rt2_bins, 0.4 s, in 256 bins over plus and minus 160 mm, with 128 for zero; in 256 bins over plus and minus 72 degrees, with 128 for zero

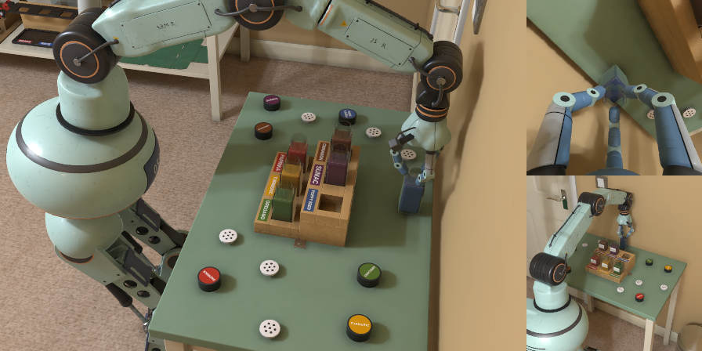R 636 -147 110, -1 0 -100, -12 99 0, 31, tips 0 -23 147, 20 12 146, -21 12 147. Base. Camera 318 -1093 954, 0 74 -67, 100 0 0

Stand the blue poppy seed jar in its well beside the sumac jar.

0 107 121 160 128 127 92 226 128 130 127 126 126 126 131 126 126 128 128 128
